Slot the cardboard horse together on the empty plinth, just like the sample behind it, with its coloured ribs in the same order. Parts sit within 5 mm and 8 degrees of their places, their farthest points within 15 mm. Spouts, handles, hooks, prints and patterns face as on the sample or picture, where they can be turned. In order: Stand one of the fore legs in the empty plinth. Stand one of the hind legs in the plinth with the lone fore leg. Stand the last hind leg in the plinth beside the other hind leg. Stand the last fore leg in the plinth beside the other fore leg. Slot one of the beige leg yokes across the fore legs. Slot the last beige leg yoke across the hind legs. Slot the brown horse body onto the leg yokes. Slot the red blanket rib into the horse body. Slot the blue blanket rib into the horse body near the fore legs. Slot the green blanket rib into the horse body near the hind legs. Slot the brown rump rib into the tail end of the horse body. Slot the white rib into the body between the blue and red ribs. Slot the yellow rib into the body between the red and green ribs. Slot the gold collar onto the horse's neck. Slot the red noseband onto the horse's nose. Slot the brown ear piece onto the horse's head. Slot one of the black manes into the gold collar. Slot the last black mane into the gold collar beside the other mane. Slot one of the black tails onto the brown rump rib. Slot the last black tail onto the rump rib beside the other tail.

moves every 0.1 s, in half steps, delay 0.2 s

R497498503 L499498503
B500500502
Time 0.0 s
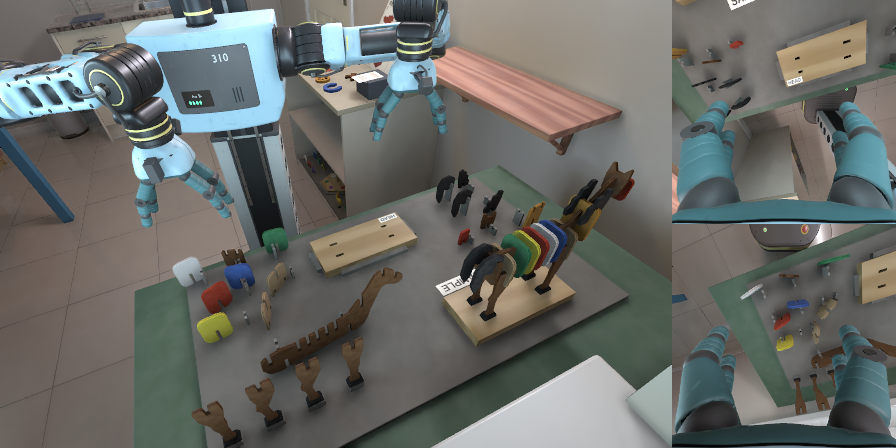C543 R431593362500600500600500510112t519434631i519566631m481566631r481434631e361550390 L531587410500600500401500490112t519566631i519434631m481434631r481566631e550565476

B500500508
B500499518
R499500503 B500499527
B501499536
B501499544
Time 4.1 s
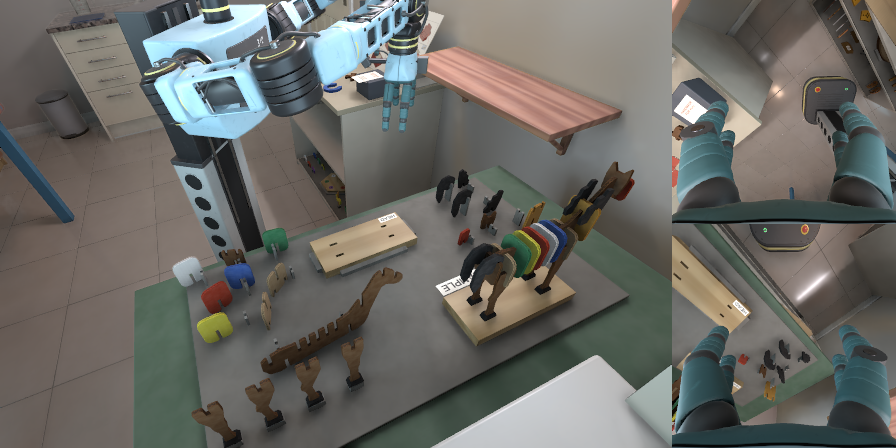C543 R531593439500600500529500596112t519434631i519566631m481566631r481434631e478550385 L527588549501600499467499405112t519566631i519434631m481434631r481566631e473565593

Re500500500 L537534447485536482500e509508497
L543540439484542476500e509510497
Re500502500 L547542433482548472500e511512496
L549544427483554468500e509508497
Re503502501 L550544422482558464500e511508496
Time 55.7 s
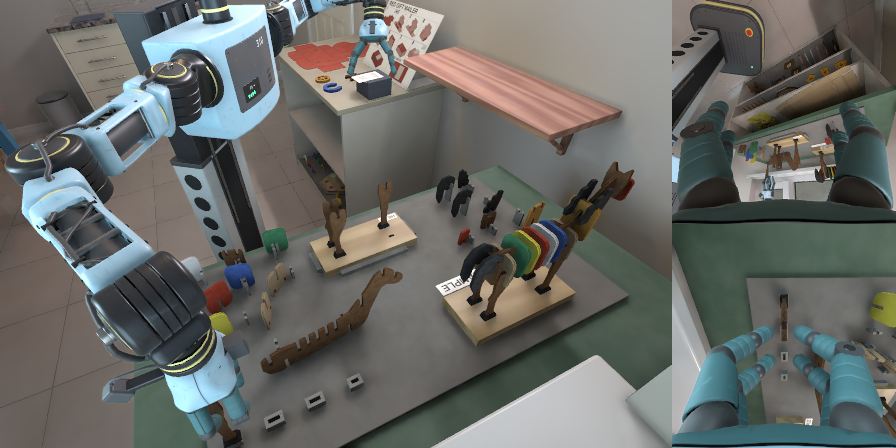C543 R457617293500600500460500592020t519482631i519518631m481518631r481482631e403564347 L522597523493591458599500484112t519566631i519434631m481434631r481566631e468563594

Rt500505500m500495500r500505500
Rt500506500i500495500m500495500r500505500
Rt500505500i500495500m500495500r500505500
Rt500506500m500495500r500505500
Rt500506500i500495500m500495500r500505500
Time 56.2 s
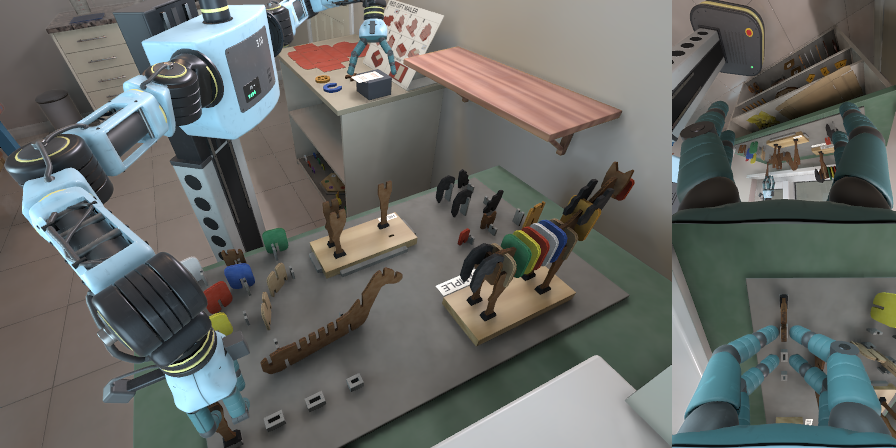C543 R457618293500600500460500592009t519488631i519513631m481513631r481487631e403564347 L522598523493591458599500484112t519566631i519434631m481434631r481566631e468563594

Rt500501500i500501500m500495500r500505500
Rt500502499i500498499m500499499r500501499
Rt500514493i500479489m500482490r500518490
Rt500525484i500463474m500467475r500533475
Rt500531477i500456462m500460463r500540463
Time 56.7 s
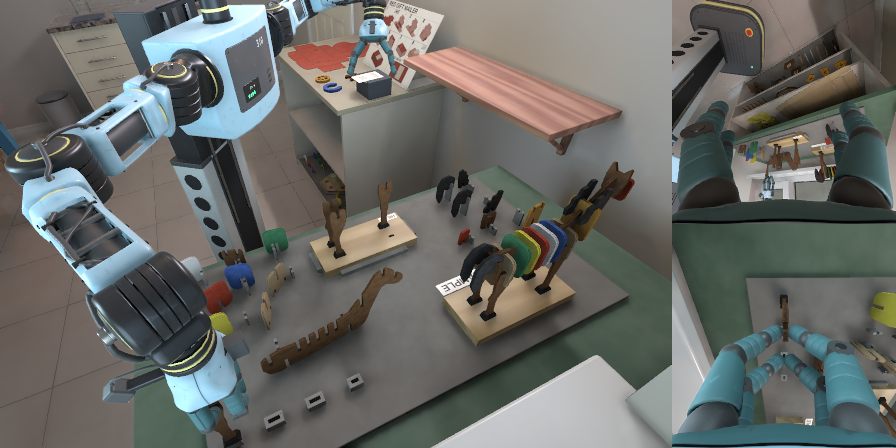C543 R457617293500600500460500592003t519492632i519511631m481507631r481493631e403564347 L522598523493591458599500484112t519566631i519434631m481434631r481566631e468563594

Rm500461465r500539465
Rt500529479
Rt500528480
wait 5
R499482503
R499462503
R503434509
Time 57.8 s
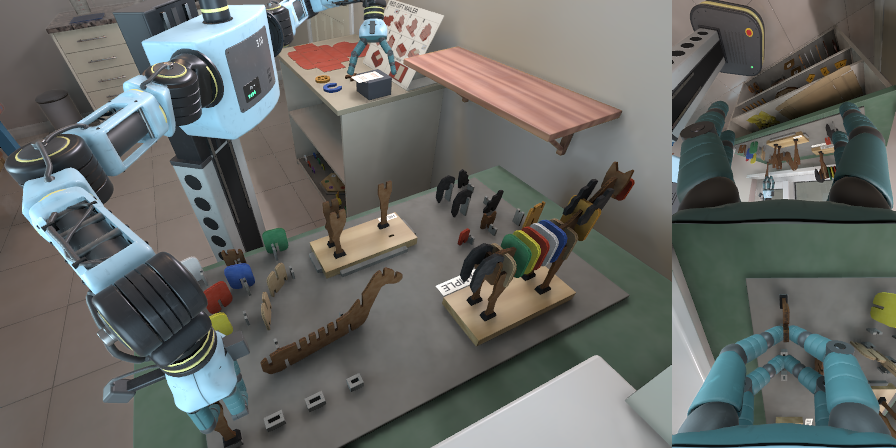C543 R457617293500600500460500592000t519495630i519510631m481505629r481495629e403564347 L522598523493591458599500484112t519566631i519434631m481434631r481566631e468563594

R510414518
R525406538
R541410560
R558432584
R570456601i500456461
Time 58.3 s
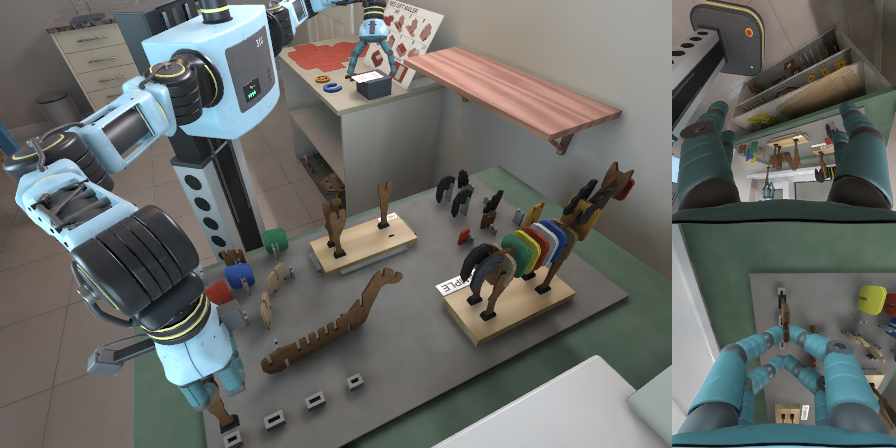C543 R460604296501600500460500592000t519495630i519510631m481505629r481495629e404563347 L522597523493591459599500484112t519566631i519434631m481434631r481566631e468563594

R579482615
R583498622
R586508625
R587512627
R587514627
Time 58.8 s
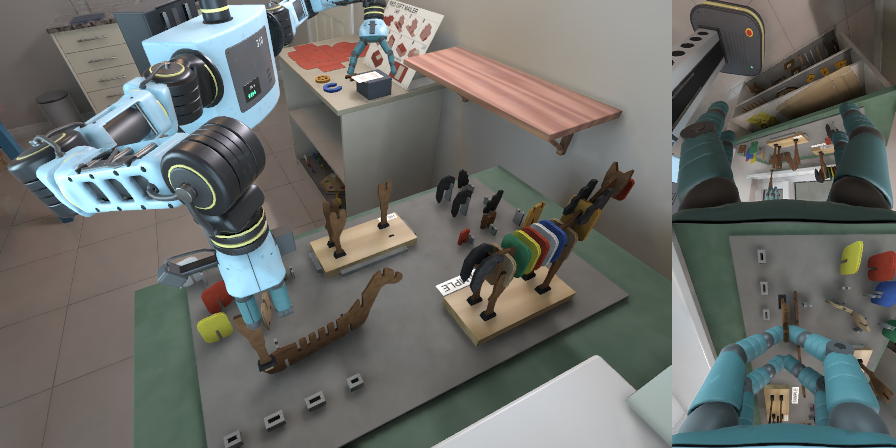C543 R474598316500600499460501592000t519495630i519509631m481505629r481495629e406562347 L522598523493591459599500484112t519566631i519434631m481434631r481566631e468563594

R587516627
R587516627e572508495
R588516629e579508497
R587514627e585508503
R587514627e596510508
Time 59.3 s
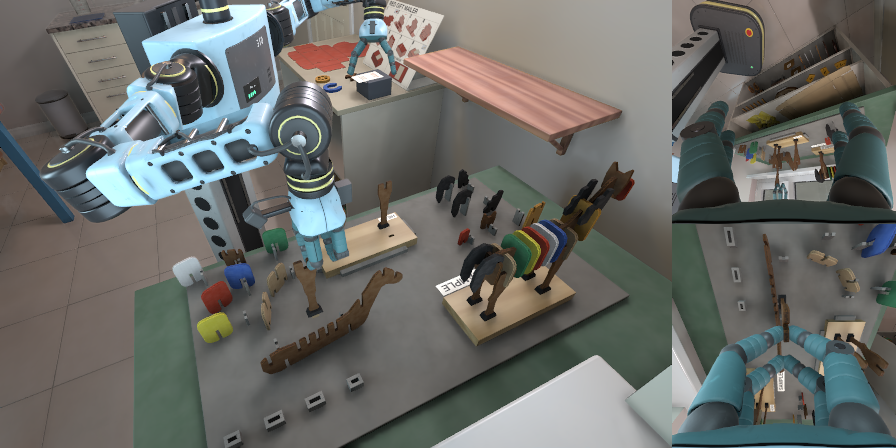C543 R491600340500600499460501592000t519495630i519509631m481505629r481495629e415564346 L522597523493591459599500484112t519566631i519434631m481434631r481566631e468563594

R587514627e602508514
R586514625e609510523
R586514625t500527481i500456460e611510530
R586514623e609508537
R583514622e610508545
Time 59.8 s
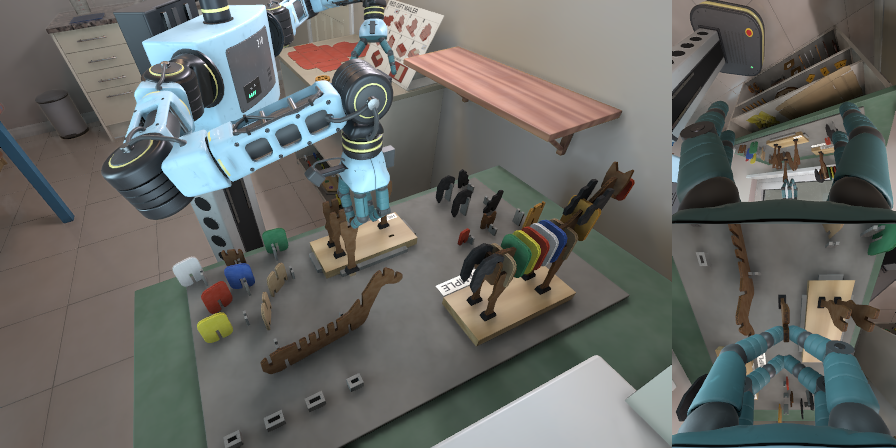C543 R508603364500600499460500592000t519495630i519509631m481505629r481495629e433566347 L522598523493591459599500484112t519566631i519434631m481434631r481566631e468563594

R580516619
R575518610
R567518600
R553522577
R537522553
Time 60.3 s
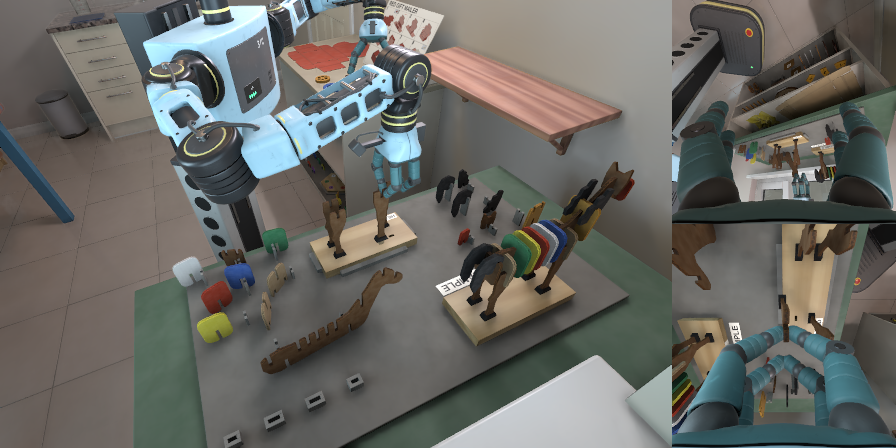C543 R524606387500600500460500592000t519495630i519509631m481505629r481495629e454568356 L522598523493591458599500484112t519566631i519434631m481434631r481566631e468564594

R520518529
hold
R499504504
hold
hold
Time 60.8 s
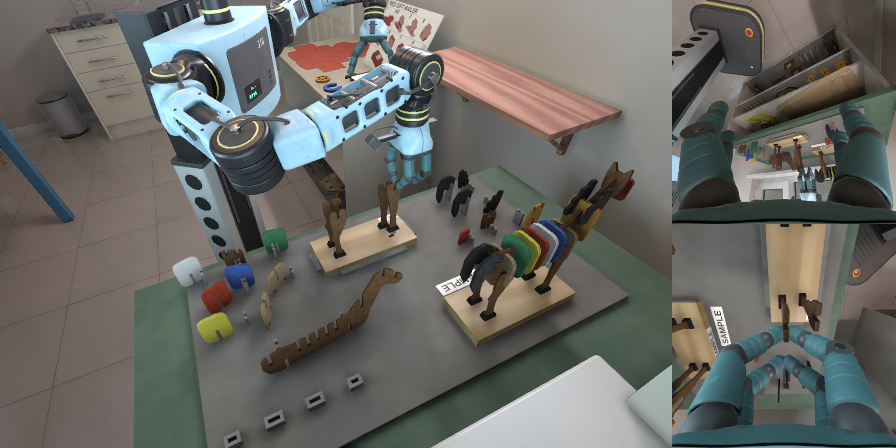C543 R530610396500600500460500592000t519495630i519509631m481505629r481495629e463569363 L522598523493591458599500484112t519566631i519434631m481434631r481566631e468564594

hold
hold
hold
R497500497
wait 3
R494502502
R494506506
R494506506
R495504504501500502500
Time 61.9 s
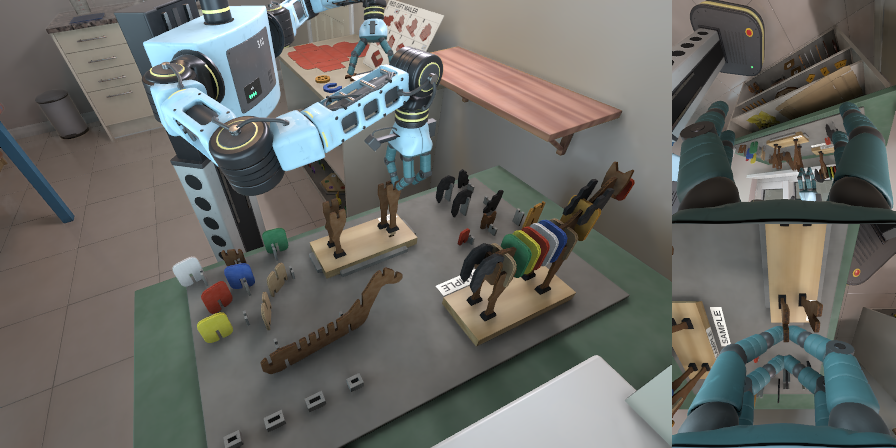C543 R530610396500600500460500592000t519495630i519509631m481505629r481495629e463570362 L522598523493591458599500484112t519566631i519434631m481434631r481566631e468564594

hold
hold
Rt500527482i500456459
hold
hold
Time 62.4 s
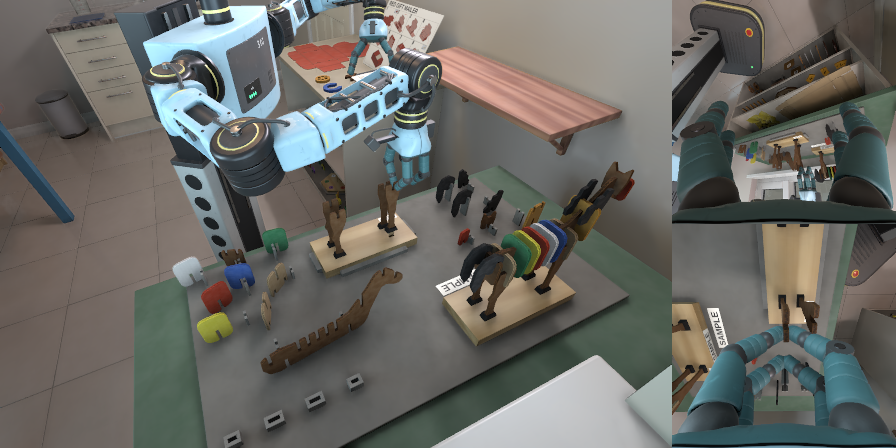C543 R530611397499600500460500592000t519495630i519509631m481505629r481495629e463570363 L522598523493591458599500484112t519566631i519434631m481434631r481566631e468564594

R498504501
R499508503500502500500
R499512503
R498514501
R499514498502500499500
R499514496
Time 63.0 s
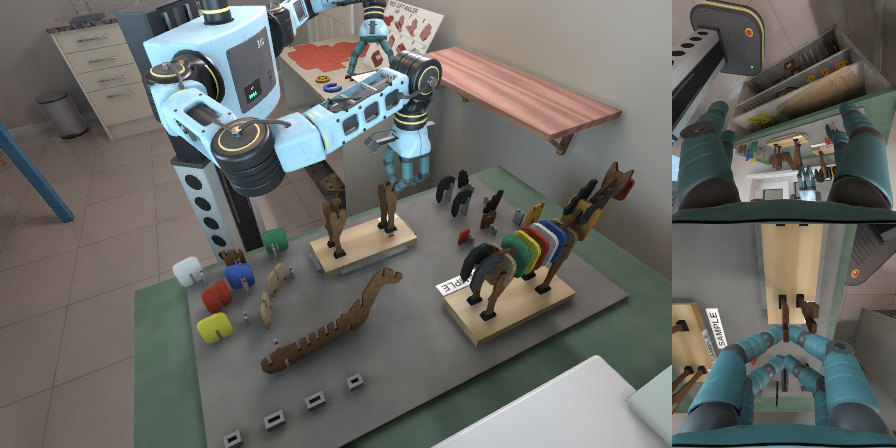C543 R530612398499600500460499592000t519495630i519509631m481505629r481495629e463571363 L522598523493591458599500484112t519566631i519434631m481434631r481566631e468564594

R500514494504500499500
R500514494504500501500
R499514492504500501500
R499514492505500503500
hold
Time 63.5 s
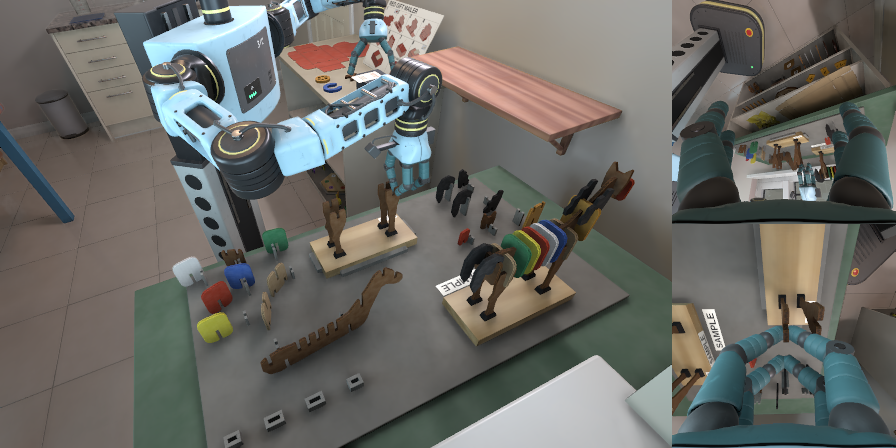C543 R530615397499600502460498592000t519495630i519509631m481505629r481495629e463572363 L522598523493591458599500484112t519566631i519434631m481434631r481566631e468564594

R499506496
R497502499502500499500
hold
hold
R497500499
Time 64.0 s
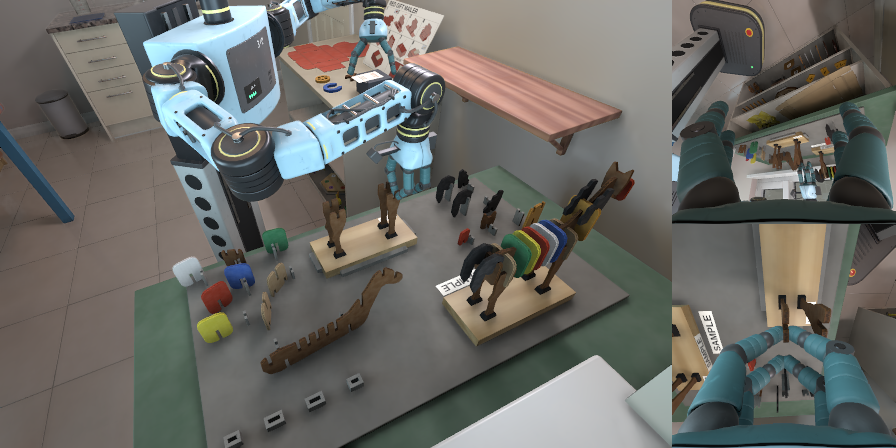C543 R530616396498600504461496592000t519495630i519509630m481505629r481495629e462573363 L522598524493591458599500484112t519566631i519434631m481434631r481566631e468564594

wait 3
R497500499500500500500t500524485i500459464m500464470r500536470
Rt500512494i500478487m500481489r500519489
R497502499t500499500i500501500m500501500r500499500
Rt500498500i500503500m500504500r500496500
Rt500496500i500504500m500506500r500494500
Rt500493500i500505500m500507500r500493500
R498500501t500492500i500506500m500507501r500493501
Rt500495500i500502500
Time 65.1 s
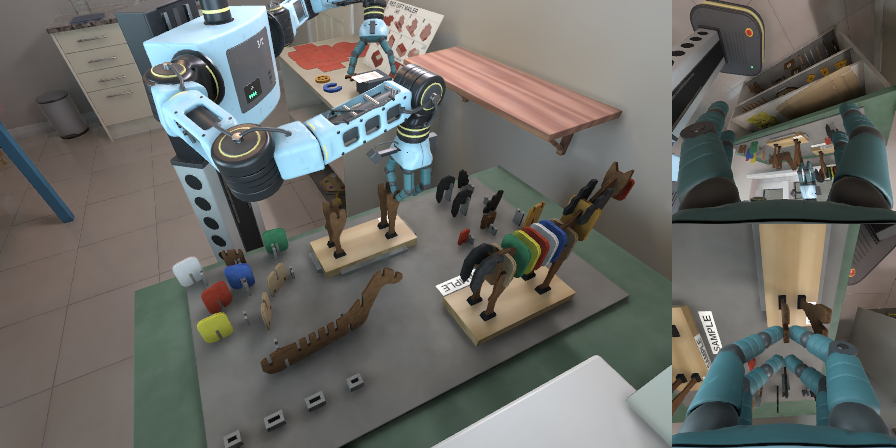C543 R530617396498600504461495592005t519492630i519513631m481508630r481492630e462573363 L522598523493591458599500484112t519566631i519434631m481434631r481566631e468564594

Rt500498501m500503501r500497501
hold
Ri500499500
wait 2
R497486499
R497472499
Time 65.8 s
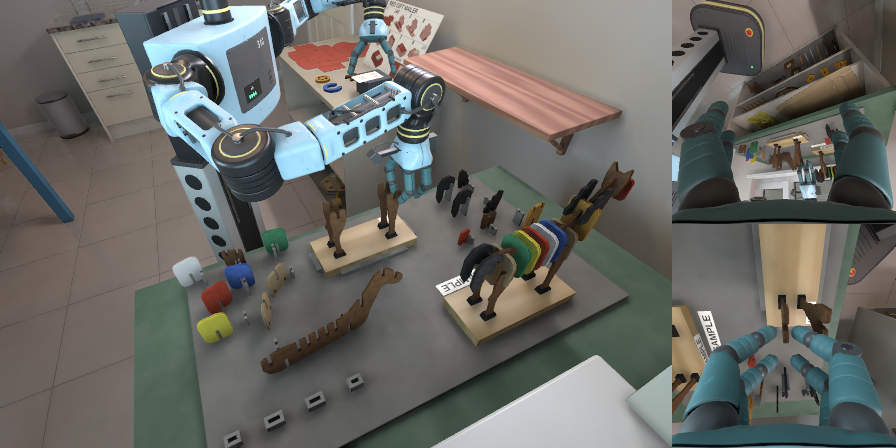C543 R531617396498600504461495592014t519485631i519516631m481515631r481485631e462573363 L522598523493591458599500484112t519566631i519434631m481434631r481566631e468564594

R497448499
R497432499
R496420499
R497418499e510456505
R497430499e504456507
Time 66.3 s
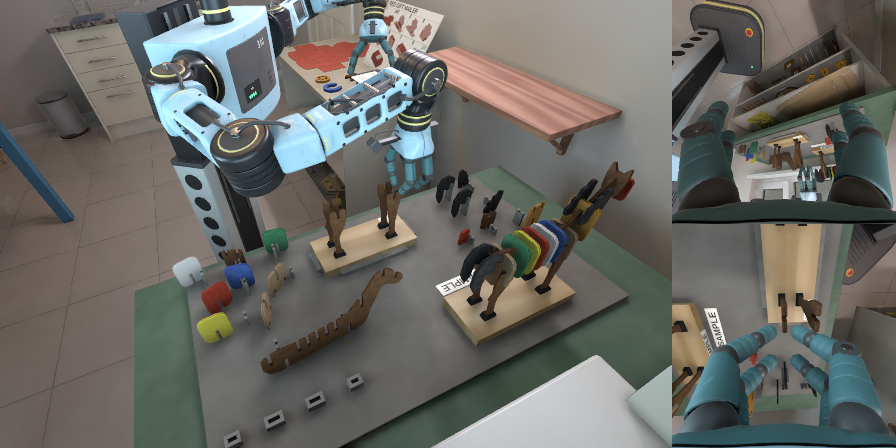C543 R531609396498600504461495592014t519485631i519515631m481515631r481485631e463571363 L522598523493591458599500484112t519566631i519434631m481434631r481566631e468564594

R497444499e506458504
R496466499
hold
R497494499
hold
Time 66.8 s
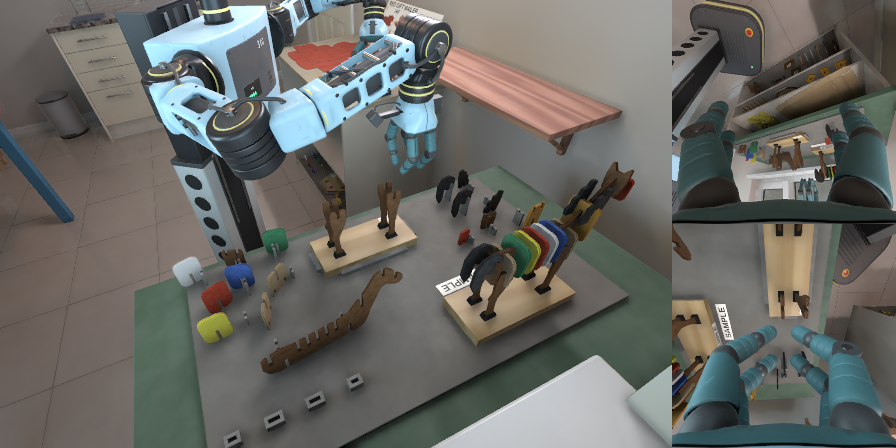C543 R530597396498600504461495592014t519485631i519515631m481515631r481485631e464563363 L522598523493591458599500484112t519566631i519434631m481434631r481566631e468564594

hold
hold
B501502495
B504505485
B507509473
B510512462
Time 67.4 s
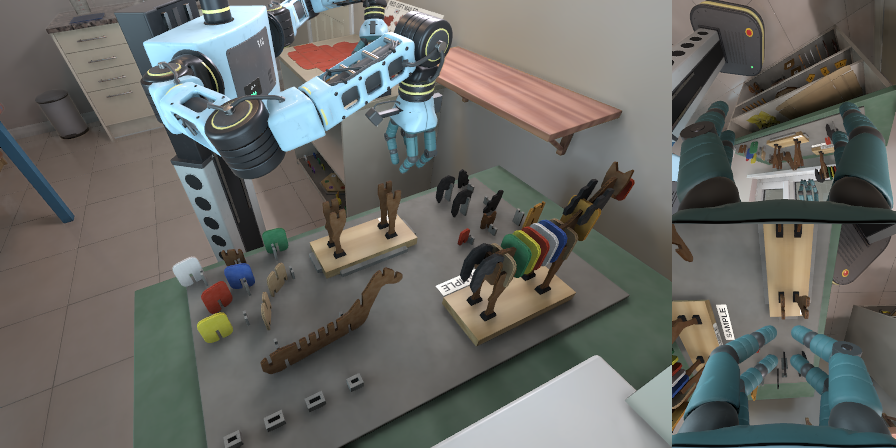C543 R530597396498600504461495592014t519485631i519515631m481515631r481485631e464563363 L523597523493591458599500483112t519566631i519434631m481434631r481566631e469564594

B512515451
B515518442
B517521435
B519523428
B520524423
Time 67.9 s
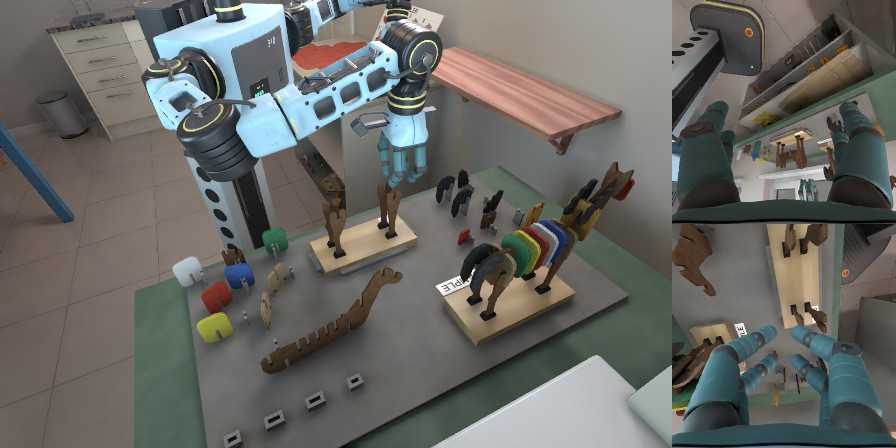C543 R524597383499600504477495597014t519485631i519515631m481515631r481485631e454563363 L537598510486591460595500468112t519566631i519434631m481434631r481566631e493564590

B521525419
B522526417
B523526416
B522525418
B521524421
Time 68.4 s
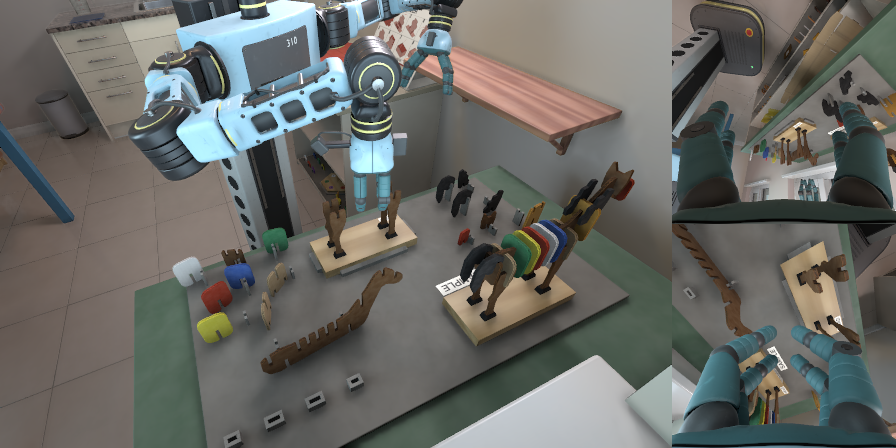C543 R508597366500600505505495600014t519485631i519515631m481515631r481485631e436563365 L557598484475591466582500442112t519566631i519434631m481434631r481566631e535564573

B520523425
B518522431
B516520438
B513517447
B511513457
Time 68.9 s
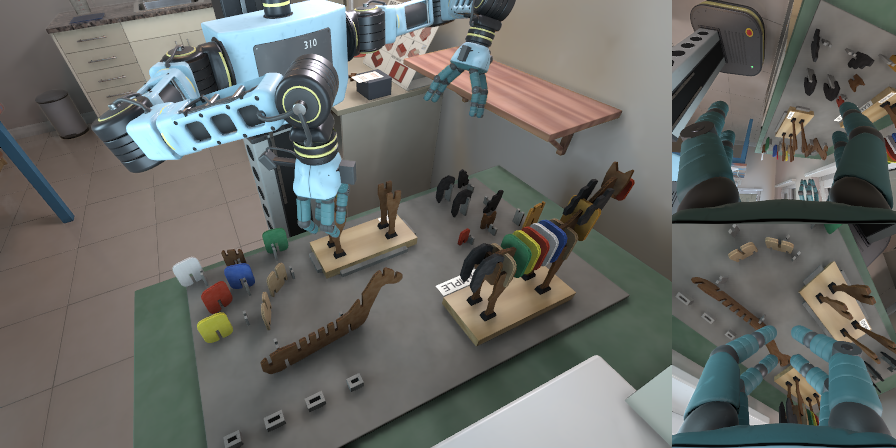C543 R489597353501600505532495595014t519485631i519515631m481515631r481485631e419563372 L568598454467591474563500422112t519566631i519434631m481434631r481566631e572564545

B508510467
B506507478
B503504489
hold
hold
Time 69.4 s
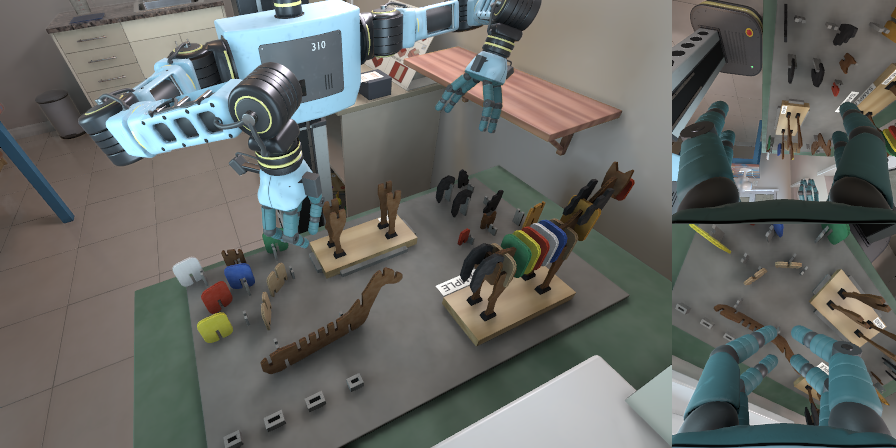C543 R479597349502600504544495590014t519485631i519515631m481515631r481485631e411563378 L570598439464591478553500415112t519566631i519434631m481434631r481566631e587564527

hold
hold
hold
R489512499500510500500t500497499i500503500m500503500r500497500
R480526498498522501500
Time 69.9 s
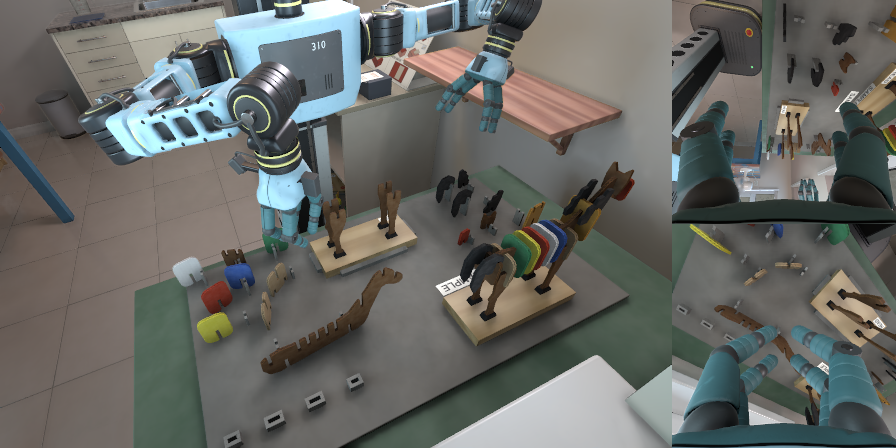C543 R479597349502600504544495590014t519485631i519515631m481515631r481485631e411563378 L570598439464591478553500415112t519566631i519434631m481434631r481566631e588564526

R470542498498536501500t500497500
R465552495498544501500
R460558494498550501500
R460560494498552501500
R458560495498552501500
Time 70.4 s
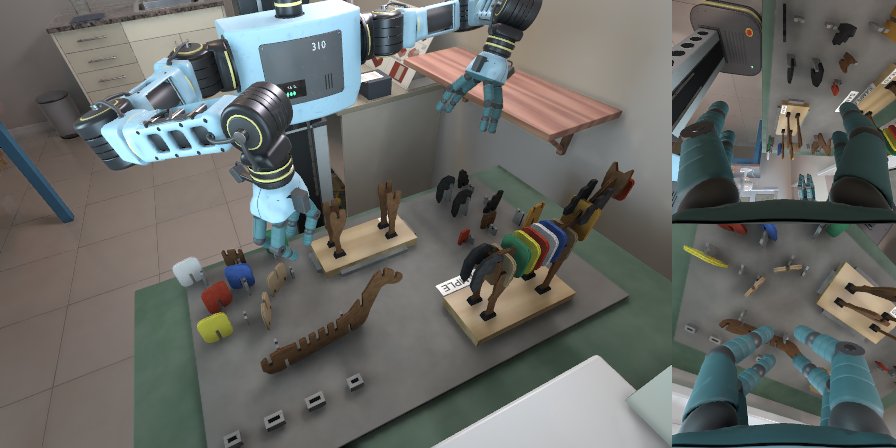C543 R475604349502600503559496580020t519482631i519518631m481518631r481482631e407565379 L570598439464591478553500415112t519566631i519434631m481434631r481566631e588564526

R460560494498552501500
R458562495499552503500
R460562494499552503500
R458562493499552503500
R460562492499550503500
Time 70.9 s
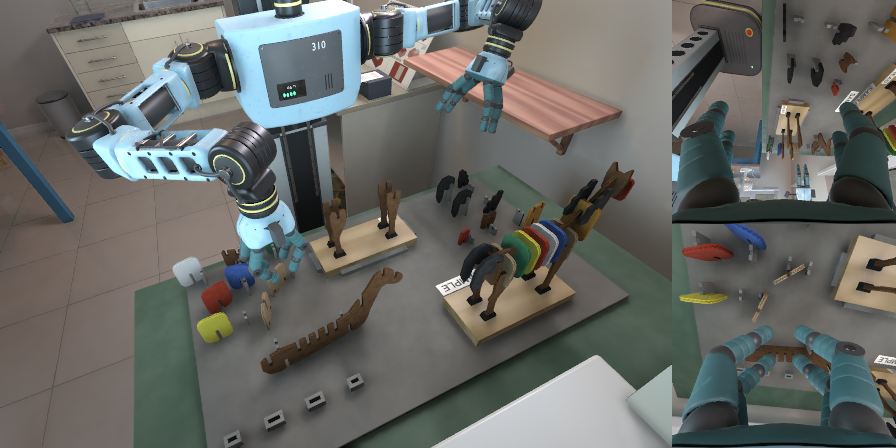C543 R468616347502600501584498555021t519482631i519518631m481518631r481482631e399570381 L570598439464591478553500415112t519566631i519434631m481434631r481566631e588564526

R458560495499550503500
R460558494499550503500e473514513
R465554495499546503500e477512512
R469544496498540501500e485508507
R478530499500526500500
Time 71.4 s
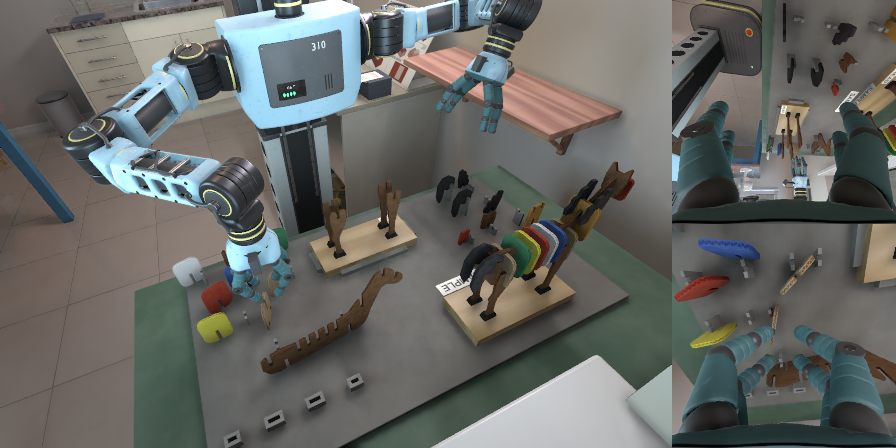C543 R460628345500600500597500523021t519482631i519518631m481518631r481482631e394574383 L570598439464591478553500415112t519566631i519434631m481434631r481566631e588564526

R487516500500514500500
hold
hold
hold
R498508501
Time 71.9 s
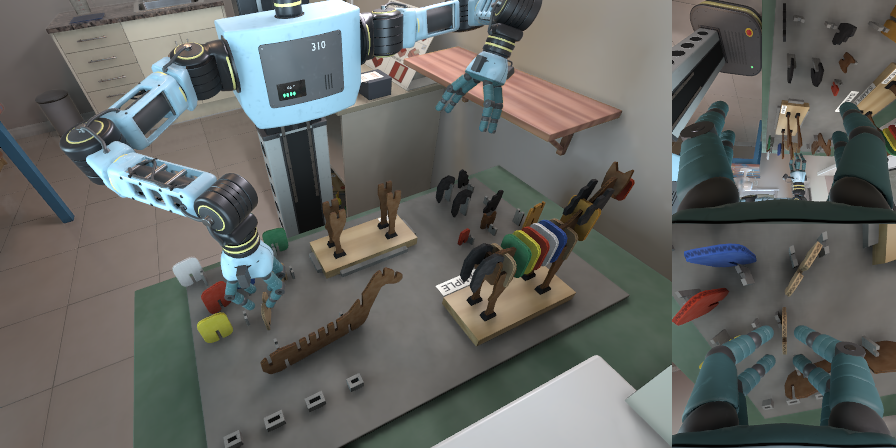C543 R457633345500600500600500509021t519482631i519518631m481518631r481482631e391576384 L570598439464591478553500415112t519566631i519434631m481434631r481566631e588564526

R498516501
R498526501
R498530501
R499528503
R499522503
hold
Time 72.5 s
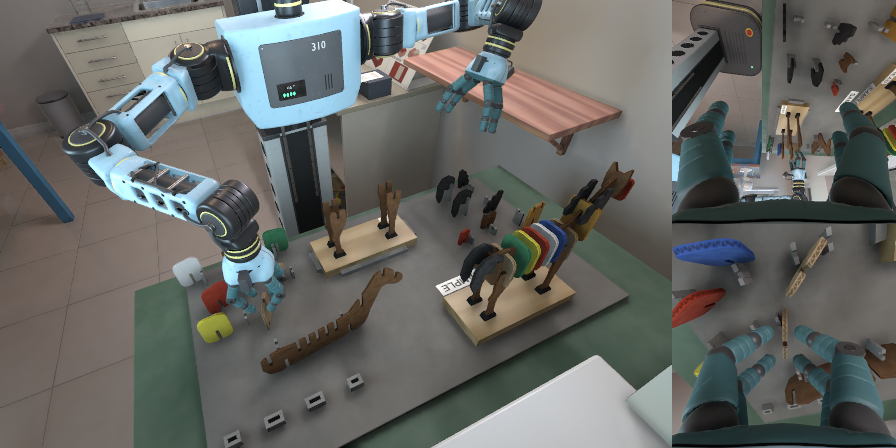C543 R457636345500600500600500509021t519482631i519518631m481518631r481482631e391577384 L570598439464591478553500415112t519566631i519434631m481434631r481566631e588564526

hold
hold
Rt500505500i500496500m500495500r500505500
hold
Rt500505500i500496500
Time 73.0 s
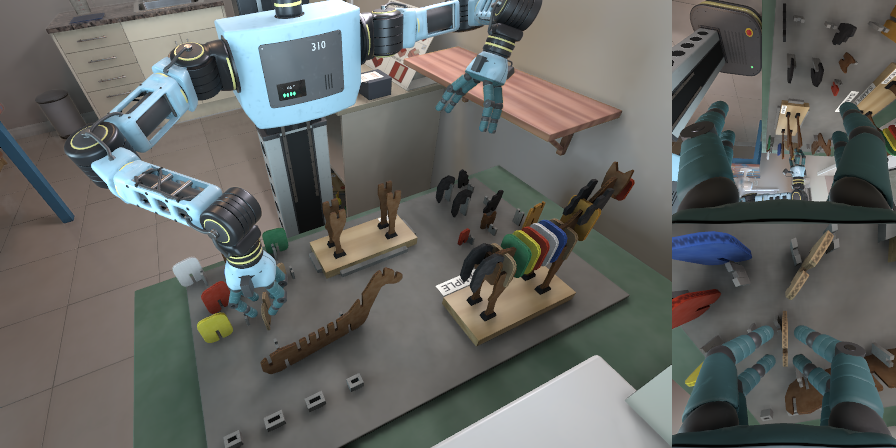C543 R457639345500600500600500509021t519482631i519518631m481518631r481482631e392578385 L570598439464591478553500415112t519566631i519434631m481434631r481566631e588564526

Rt500505500i500496500m500495500r500505500
Rt500505500i500496500m500495500r500505500
Rt500505500i500496500
Rt500505500i500496500m500495500r500505500
Rt500505500i500496500m500498500r500505500
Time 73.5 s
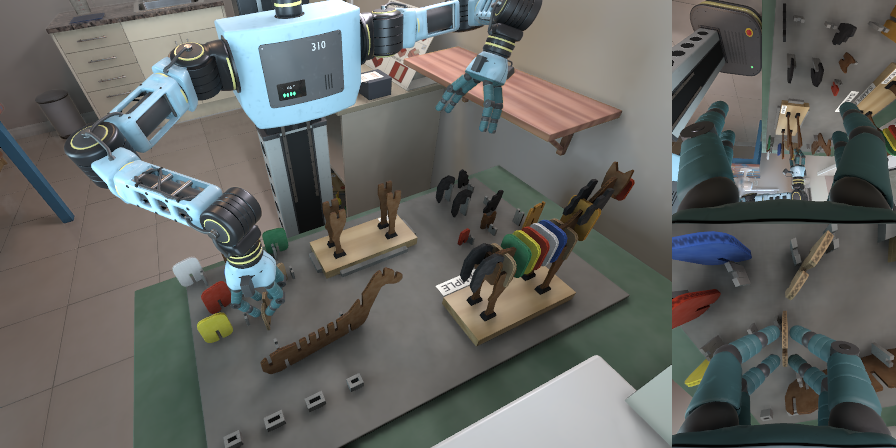C543 R457639345500600500600500509008t519489631i519513631m481511631r481489631e392578385 L570598439464591478553500415112t519566631i519434631m481434631r481566631e588564526

Rt500506498i500492497m500492497r500508497
Rt500517490i500474485m500474484r500526484
Rt500527481i500460469m500460468r500539469
Rt500529478i500457463m500457462r500541463
Rt500528479
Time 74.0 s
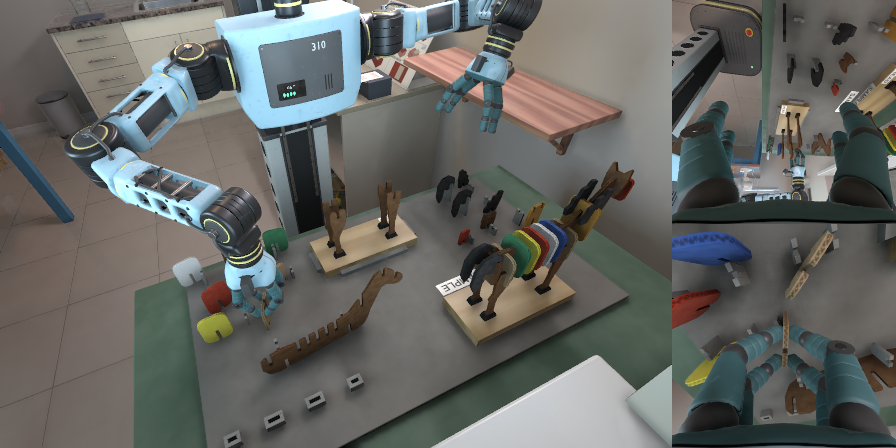C543 R457639345500600500600500509000t519494631i519510631m481509631r481492631e392578385 L570598439464591478553500415112t519566631i519434631m481434631r481566631e588564526

Rt500527480
hold
Rr500540465
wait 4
R498484501
R498466501
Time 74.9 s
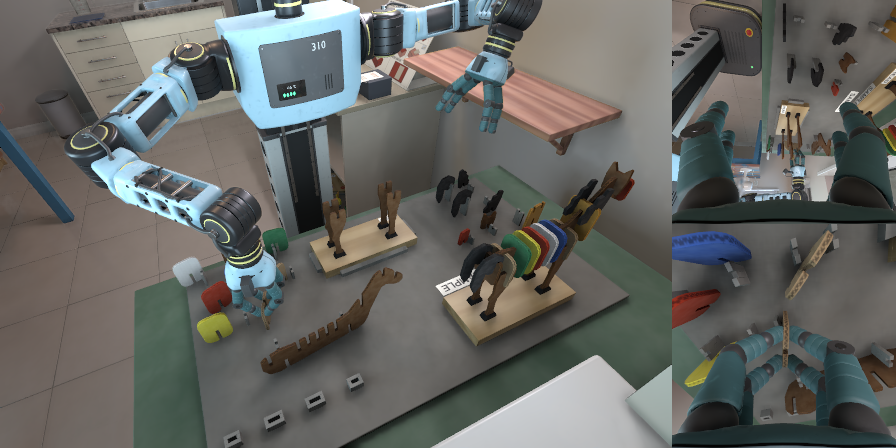C543 R457639345500600500600500509000t519495630i519510630m481508630r481493630e392578385 L570598439464591478553500415112t519566631i519434631m481434631r481566631e588564526

R501438502
R502416506
R510400509500498500500
R518392515
R530392528502494499500
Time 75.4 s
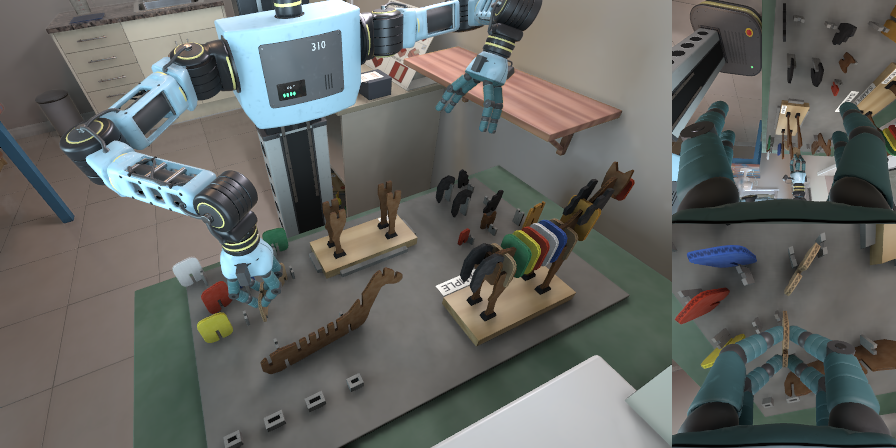C543 R457630345500600500600500509000t519495630i519510630m481508630r481493630e391576384 L570598439464591478553500415112t519566631i519434631m481434631r481566631e588564526

R544394538502494499500e530460483
R562404553500490500500
R576414563500488500500
R589428576499486498500
R597438581499484498500
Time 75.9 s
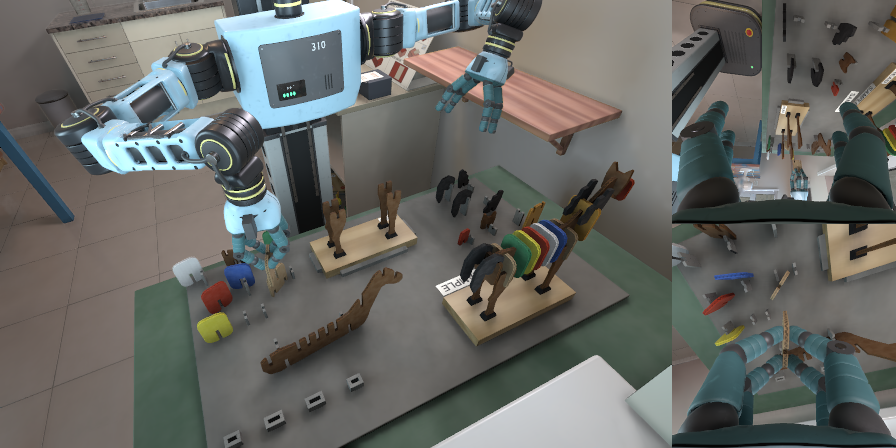C543 R465610351500600500599500513000t519495630i519510630m481508630r481493630e395569382 L570598439464591478553500415112t519566631i519434631m481434631r481566631e588564526

R601446586499484498500t500526481i500458463m500458462e578462482 Le501500497
R604450590501484497500e588456485
R604452590501484497500e592452490
R605452591501484497500e592448497
R604452590501484497500e598448503
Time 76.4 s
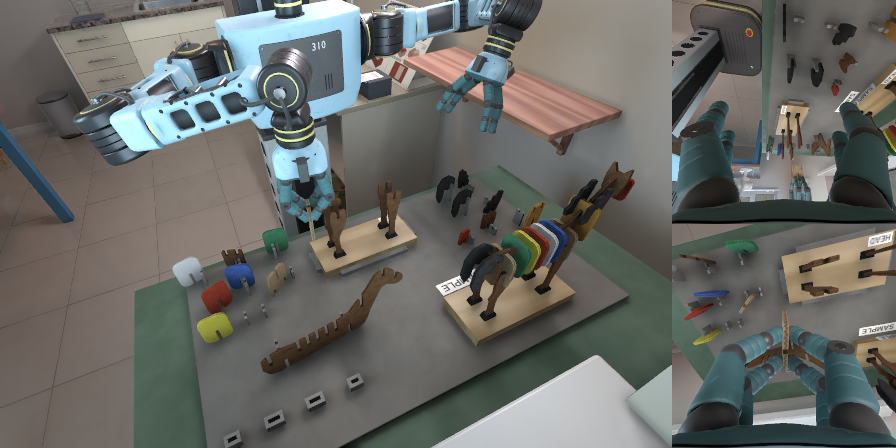C543 R484598367501600499597499523000t519495629i519509630m481508630r481493630e409563378 L570598439464591478553500415112t519566631i519434631m481434631r481566631e588564526

R604452590501482497500e604454509
R603456588501482497500e609462516
R603462586499484498500e609470523
R598480583499484498500e602480527
R591502577499486498500e596492529
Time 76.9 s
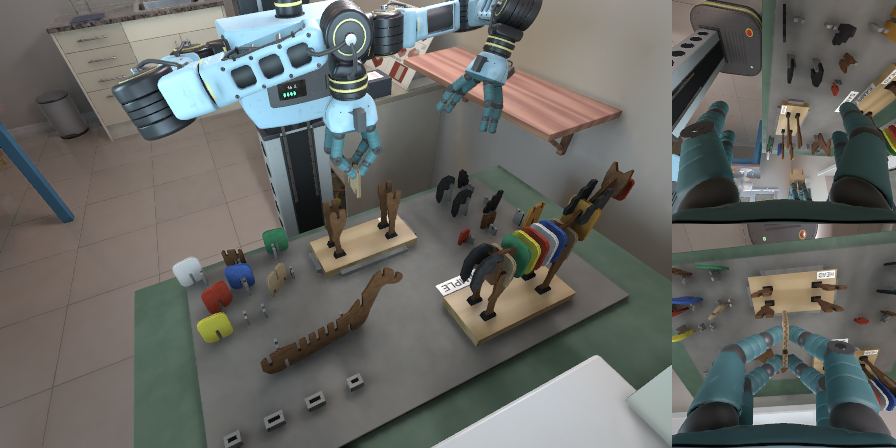C543 R505589384501600500594499534000t519495629i519509630m481508630r481493630e428553379 L570598439464591478553500415112t519566631i519434631m481434631r481566631e588564526

R572534562501488497500e568508521
R551558546e549524513
R528566527
R511558513499498498500
R502538506
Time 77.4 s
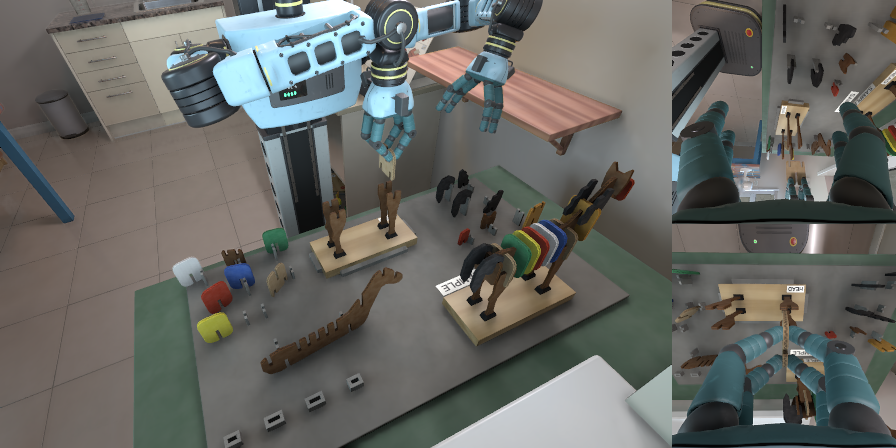C543 R521593397501600500591499541000t519495629i519509630m481508630r481493630e445552384 L570598439464591478553500415112t519566631i519434631m481434631r481566631e588564526

Rt500526482r500540464
hold
hold
hold
hold
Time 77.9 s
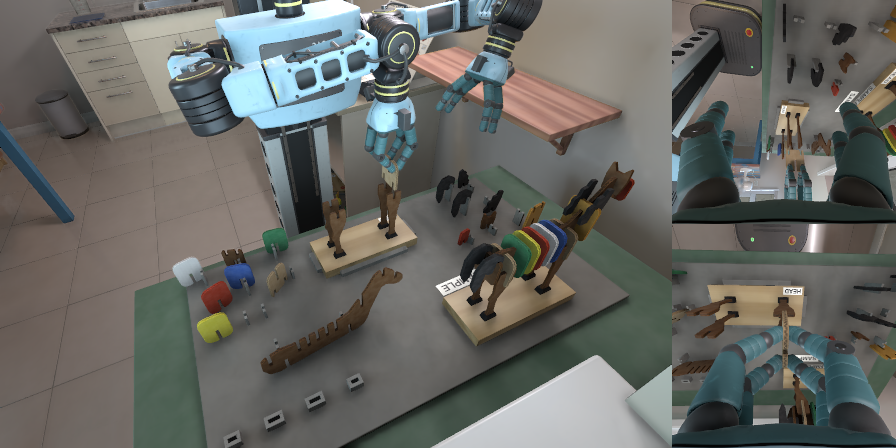C543 R522599398502600500591498542000t519495629i519509630m481508630r481493630e446556384 L570598439464591478553500415112t519566631i519434631m481434631r481566631e588564526

R496504499499500498500
R496508499499502496500
R496512499
R496514501
R498514501
R498514501
R498514501
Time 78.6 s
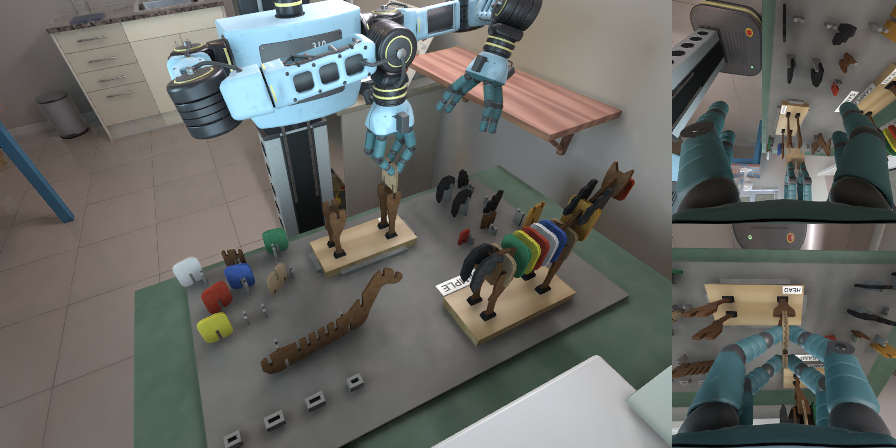C543 R522600398504600499591497541000t519495629i519509630m481508630r481493630e445556383 L570598439464591478553500415112t519566631i519434631m481434631r481566631e588564526

R496514501
R496514501
R496516501
R498518501t500526483m500458461
R498518501
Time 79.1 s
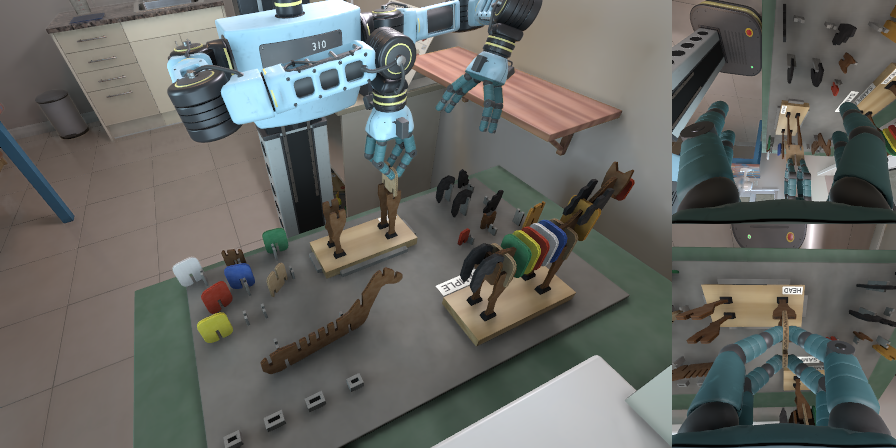C543 R522603398504600499591497541000t519495629i519509630m481508630r481493630e445558383 L570598439464591478553500415112t519566631i519434631m481434631r481566631e588564526

R498518501
R496518501
R496518501
R496518501
R498498501
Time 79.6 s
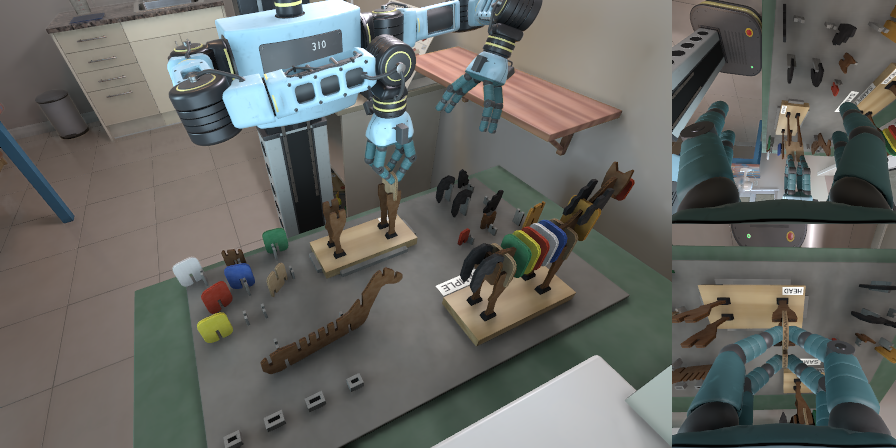C543 R522606398504600499591497541000t519495630i519509630m481508630r481493630e445559383 L570598439464591478553500415112t519566631i519434631m481434631r481566631e588564526

hold
R498488501
hold
hold
hold
